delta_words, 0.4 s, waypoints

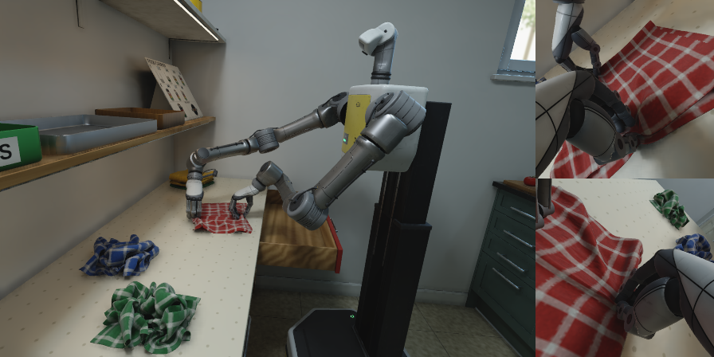R -269 498 1171, -4 100 -1, 16 0 -99, 0, tips 20 54 127, 24 65 133, 6 59 131, -11 66 131. L -82 497 1203, -2 100 0, 100 2 5, 11, tips 17 -39 133, 25 -66 135, 6 -66 134, -11 -64 131. Base. Camera 1313, 2 26 97, 100 -7 0

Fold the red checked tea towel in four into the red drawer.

R down 3 tipaway 0t500515494i498482494m500495501r500494500 L left 5 down 3 tipaway 0 close 11t504469486i497521493m499511497r500504500 B500500500
